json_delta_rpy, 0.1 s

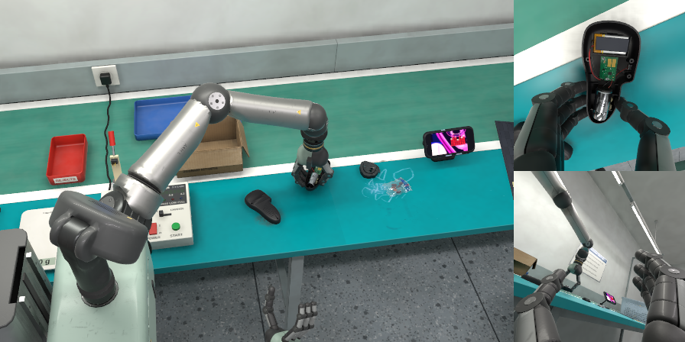R 447 119 57, 26 63 73, 60 -70 38, 104, tips 0 -62 145, 23 60 147, 0 60 147, -23 60 147. L 595 532 33, 3 -1 -100, 90 -44 3, 39, tips 0 32 145, 23 -25 147, 0 -25 147, -23 -21 146. Camera 272 -582 1329, 9 67 -74, 99 -14 -1

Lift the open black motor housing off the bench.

{"left": {"position": {"x": -2.9, "y": -7.3, "z": 14.1}, "rotation": {"roll": -1.2, "pitch": -0.3, "yaw": -1.0}, "grip": 0.19}}
